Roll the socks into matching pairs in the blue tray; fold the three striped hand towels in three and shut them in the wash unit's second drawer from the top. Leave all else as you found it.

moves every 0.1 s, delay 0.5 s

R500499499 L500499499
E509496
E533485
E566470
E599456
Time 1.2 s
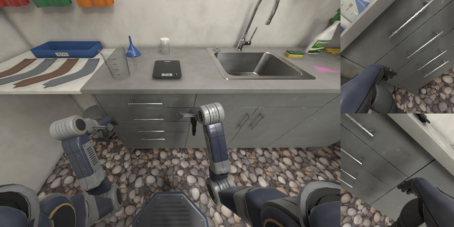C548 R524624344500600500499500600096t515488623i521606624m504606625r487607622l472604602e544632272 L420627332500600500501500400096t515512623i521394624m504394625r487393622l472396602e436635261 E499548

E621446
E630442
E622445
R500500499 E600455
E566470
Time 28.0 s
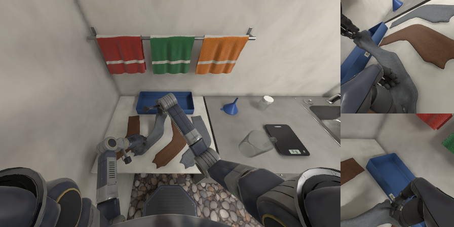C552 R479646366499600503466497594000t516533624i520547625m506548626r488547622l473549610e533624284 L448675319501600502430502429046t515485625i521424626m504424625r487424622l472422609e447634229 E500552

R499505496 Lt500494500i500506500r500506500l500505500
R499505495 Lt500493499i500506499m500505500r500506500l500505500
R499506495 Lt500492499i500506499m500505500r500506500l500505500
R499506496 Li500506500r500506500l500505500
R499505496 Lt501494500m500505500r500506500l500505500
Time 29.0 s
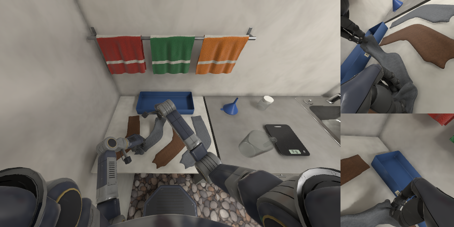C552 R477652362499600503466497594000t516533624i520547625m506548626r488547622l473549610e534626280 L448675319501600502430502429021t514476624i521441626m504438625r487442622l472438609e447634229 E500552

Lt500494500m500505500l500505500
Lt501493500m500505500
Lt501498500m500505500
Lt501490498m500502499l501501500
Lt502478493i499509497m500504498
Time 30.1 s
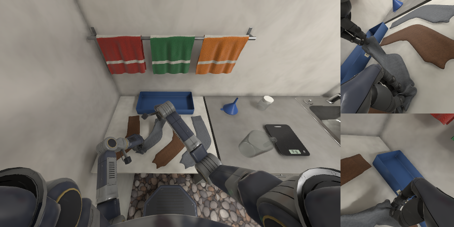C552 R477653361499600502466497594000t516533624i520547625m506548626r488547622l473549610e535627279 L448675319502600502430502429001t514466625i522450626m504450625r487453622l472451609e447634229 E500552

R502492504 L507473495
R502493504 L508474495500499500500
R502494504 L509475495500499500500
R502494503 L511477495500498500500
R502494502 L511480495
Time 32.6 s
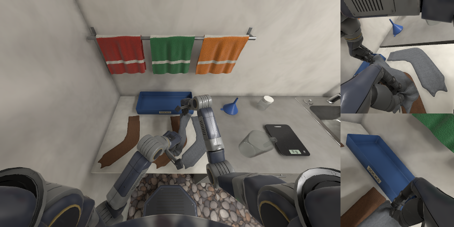C552 R519645366499600503468497595000t516533624i520547625m506548626r488547622l473549610e546630274 L502644308501600502436503423000t514464625i522450626m505451625r487453622l473451609e439636240 E500552

R534504496500501500500 L532505498
R531505495 L530505497
R526504496500501499500 L525504498
R520503497 L519504498
R512501497500501500500 L512502498
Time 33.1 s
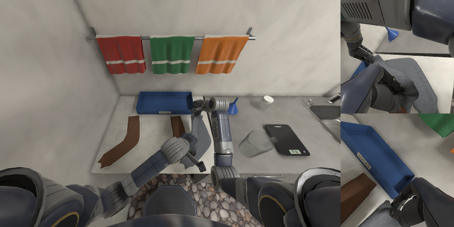C552 R539646364499600503470497595000t516533624i520547625m506548626r488547622l473549610e550631270 L523646306501600502436503423000t514464625i522450626m505451625r487453622l473451609e444634259 E500552

R504500498
L500500499
hold
hold
hold
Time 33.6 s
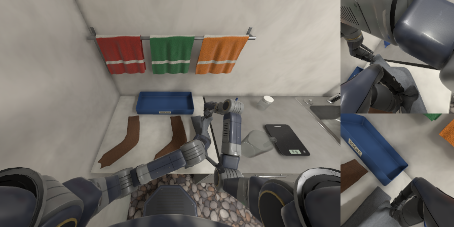C552 R553649363499600503472497596000t516533624i520547625m506548626r488547622l473549610e552632269 L536649306501600502436502423000t514464625i522450626m505451625r487453622l473451609e449632267 E500552

L499499499
R498499499 L498499499
hold
L498500499
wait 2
R499504499 L498503499
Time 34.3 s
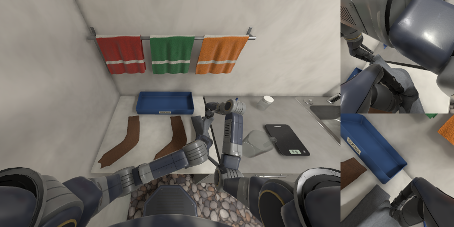C552 R554649362499600503472497596000t516533624i520547625m506548626r488547622l473549610e552632268 L538649305502600502436503423000t514464625i522450626m505451625r487453622l473451609e450632268 E500552

R498508499 L498508499500501500500
R497513500 L497513499500503500500
R496516500 L495516499500504500500
R495517501 L494518500500504500500
R493517502 L493518500500503500500
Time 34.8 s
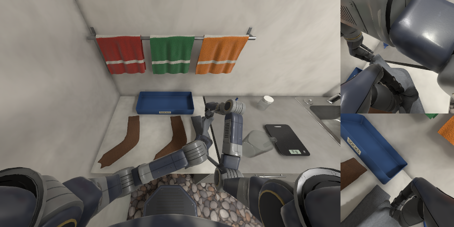C552 R554649363499600503473497596000t516533624i520547625m506548626r488547622l473549610e552632268 L537650306502600502436503423000t514464625i522450626m505451625r487453622l473451609e450632267 E500552

R492517502 L492517500500502500500
R490516502 L491516501
R489515502 L490515502501501499500
R488514503 L489514502
R489513503 L490513501500501500500
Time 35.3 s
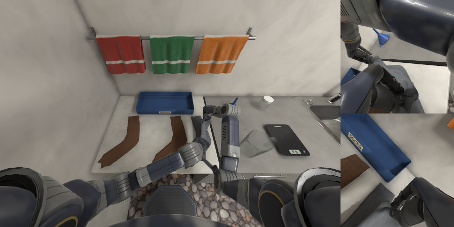C552 R552659364499600503473497596000t516533624i520547625m506548626r488547622l473549610e551633266 L535659306501600502431502427000t514464625i522450626m505451625r487453622l473451609e446634262 E500552

R491512502 L491512501
R492511502 L492511501
R493509502 L494509500
R495507501 L496506500
R497504500 L497504500
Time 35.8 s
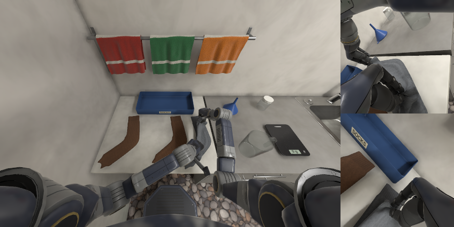C552 R547667365499600503472497596000t516533624i520547625m506548626r488547622l473549610e550633265 L530667307502600502430503429000t514464625i522450626m505451625r487453622l473451609e442635255 E500552

R498502499
L499500499
hold
hold
R501500499500502500500 L500501499
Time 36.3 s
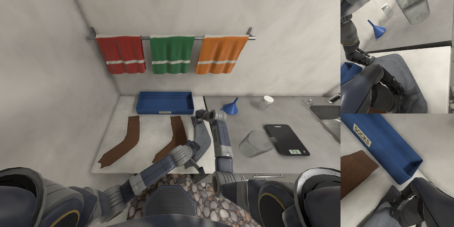C552 R544672367499600503472497596000t516533624i520547625m506548626r488547622l473549610e550633265 L527672308502600502430503429000t514464625i522450626m505451625r487453622l473451609e440636251 E500552

R502502500500504500500 L501503498
R502503499500504500500 L501504498
R501503499500504500500 L501504498
hold
L500501498
R500500499
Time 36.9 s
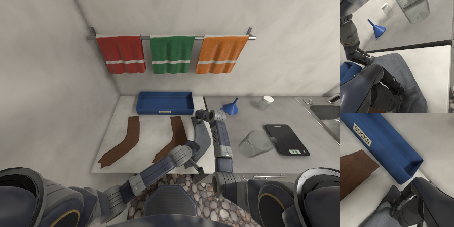C552 R544673367499600503474497597000t516533624i520547625m506548626r488547622l473549610e549633264 L527673308502600502430503429000t514464625i522450626m505451625r487453622l473451609e440636250 E500552

hold
Rt503532487 Lt504468486i497518492
R499500500t502522492i500493497m498499497r499507501l499505501 L498501498t503480492i498507497m499499499r499492501l498493501
R499500501t500501499i501512501m499516500r499518501l497519501 L497501497t501504499i499487501m499486501r499481502l497482502
R499500502t499486500i500524501m499521500r499528501l499523500 L497500497t501519500i500475501m499474502r499472502l500470500
R499500503t499482500i499524500m500524500r500518499l501521499 L497500497t501525500i500472498m500472500r500477499l501477499
R499500502t499482500r501507498l502511499 L497500497i500476497m501479498r501487498
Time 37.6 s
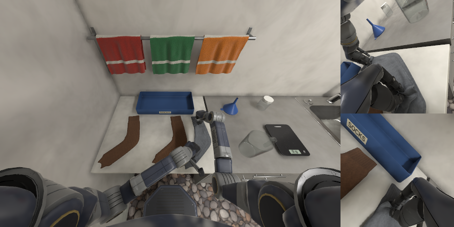C552 R545674367499600503479497598000t516533624i520547625m506548626r488547622l473549610e549633264 L528674307502600502430503429000t514464625i522450626m505451625r487453622l473451609e440636250 E500552

R499499502t500489500i500508500m499507500r501504499l501506499 L497500497t500512500i500484497m501486498r501494498l501495499
R499499502t500493500 L497500497t500507500i500496500
R498499501 L498500496i500503501m500501500
R498499501t501500500 L498500496t500498500i500503502m500499501r500501500l500501500
R499499502t501502500 L497500496t500487500i500504501m500501501l500501500
